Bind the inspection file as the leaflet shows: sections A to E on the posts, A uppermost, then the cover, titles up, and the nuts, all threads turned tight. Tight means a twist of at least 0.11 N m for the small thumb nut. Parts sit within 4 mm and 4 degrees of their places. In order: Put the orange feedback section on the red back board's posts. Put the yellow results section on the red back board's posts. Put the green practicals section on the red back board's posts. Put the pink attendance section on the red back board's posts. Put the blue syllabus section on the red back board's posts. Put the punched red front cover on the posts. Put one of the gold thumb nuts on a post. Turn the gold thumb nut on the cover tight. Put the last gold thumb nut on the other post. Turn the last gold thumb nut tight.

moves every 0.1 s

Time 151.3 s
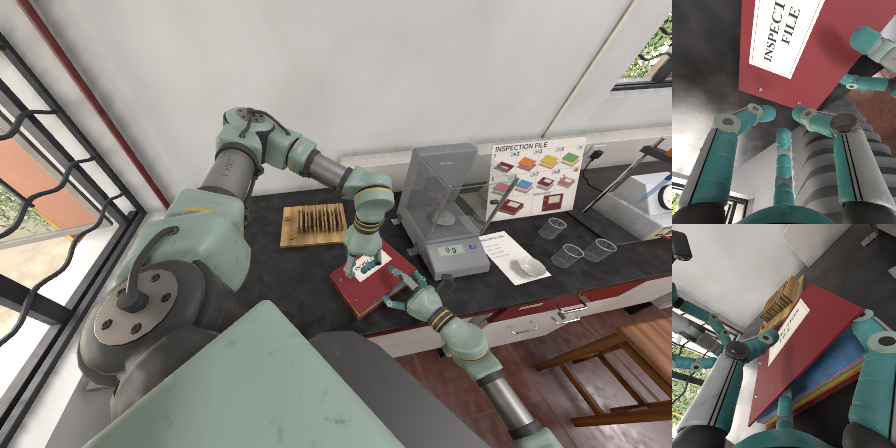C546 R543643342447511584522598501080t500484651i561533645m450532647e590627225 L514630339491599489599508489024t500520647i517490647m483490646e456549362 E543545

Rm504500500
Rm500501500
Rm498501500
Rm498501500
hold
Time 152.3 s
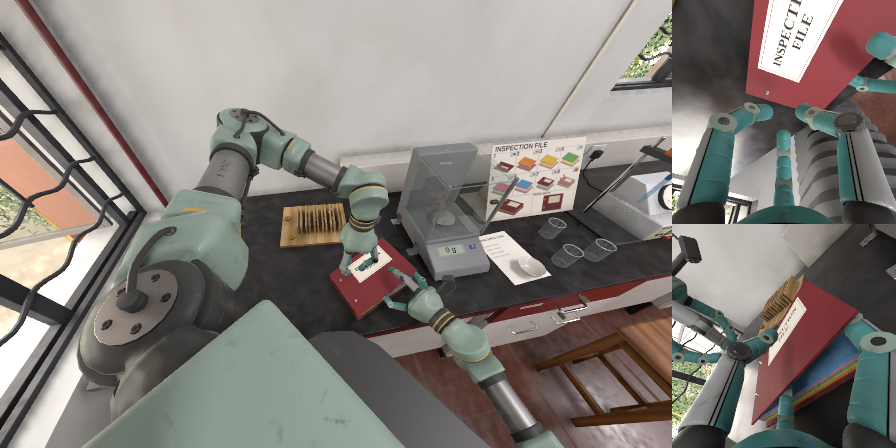C546 R543643341447511584522598501076t500483652i554530647m451533647e591627223 L511632343492599490599507487032t500524647i520488647m480488646e451549361 E543545

R511498482 L456512545502507497500e456501491
R511498481e505502483 L453512548503508497500
R512498481e506502482 L452511548503508497500
R512498480501500500500e508502483 L451512548503508497500
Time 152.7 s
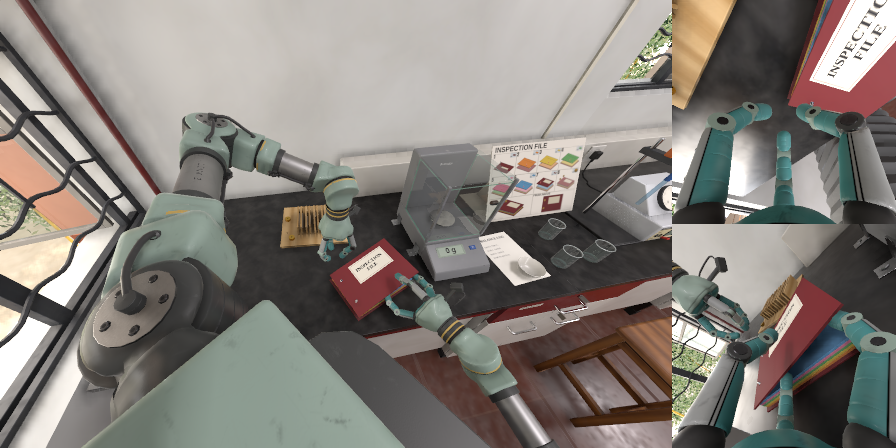C546 R547644335447511584522598501076t500483652i554530647m451533647e593627217 L497636358494600493598504478034t500525647i521488647m479487647e436550358 E543545

R511492482e512497485 L450511548502508498500
R512484483i499498500 L450509547503508498500
R516480485499499499500t500503498m499499500 L449509546503508498500
R522479487498497499500t500506497i499499500m498498500 L448509546503508497500
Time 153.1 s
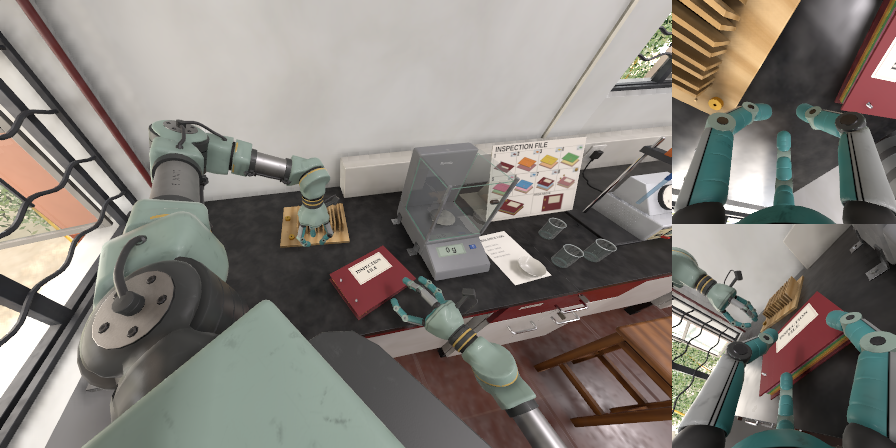C546 R552640330447511584522598501075t500484652i554528647m451533647e599625212 L480640375497600496595502470034t500525647i521488647m479487647e423552353 E543545

R525484489497495498500t500507496m498498500 L448508545503508497500
R524491492497495498500t500505497 L449506543503508498500
R517496494m499499500 L457504535503507498500
R509498497499498499500t500502499 L467503525502505499500
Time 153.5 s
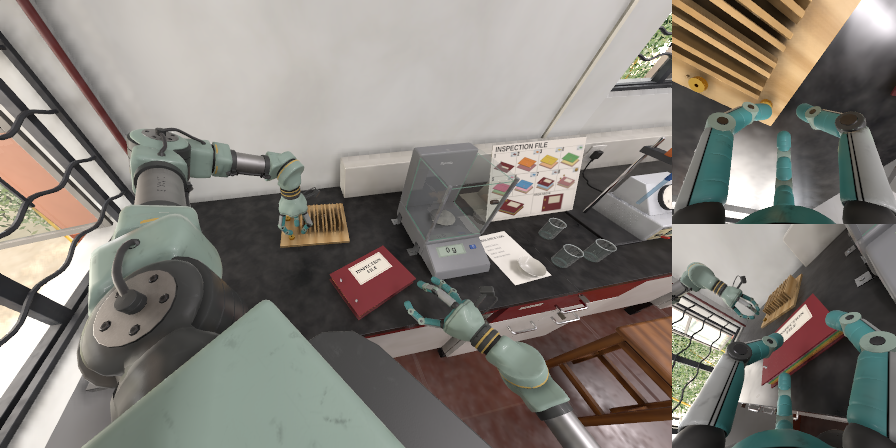C546 R559636328443515581524597499070t500491648i553528647m449530647e606619211 L464643389500600499592500462034t500525647i521488647m479487647e415554348 E543545

Rt500501499 L481501514
L491499506
L498498501501501500500
hold
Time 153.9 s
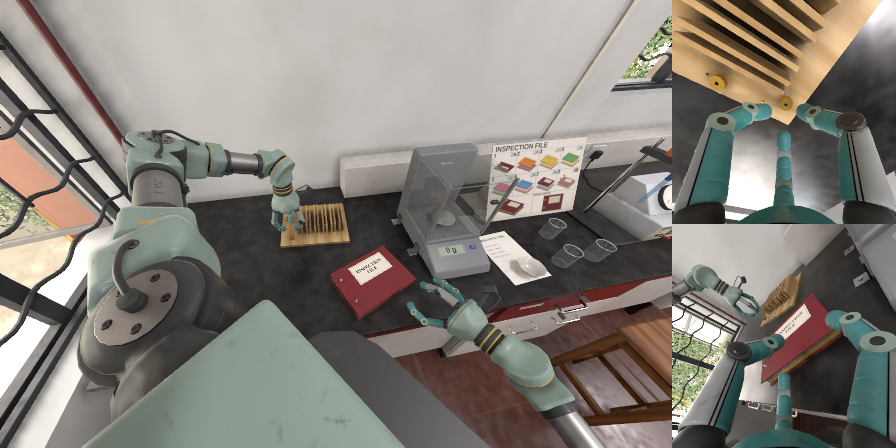C546 R560636327443515580524597499069t500492647i553528647m449530647e606619211 L459644393500600500591500459034t500525647i521488647m479487647e414554347 E543545

hold
hold
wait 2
R500500499
hold
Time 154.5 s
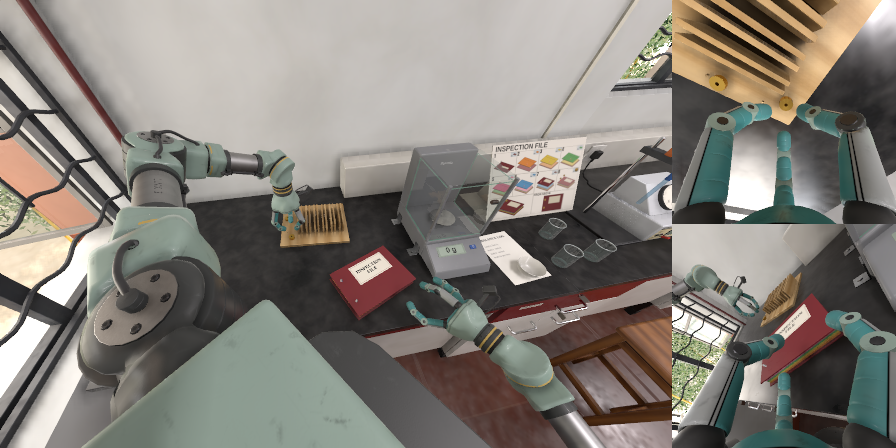C546 R560637328443515580524597499069t500492647i553528647m449530647e606619211 L459644393500600500591500459034t500525647i521488647m479487647e414554347 E543545

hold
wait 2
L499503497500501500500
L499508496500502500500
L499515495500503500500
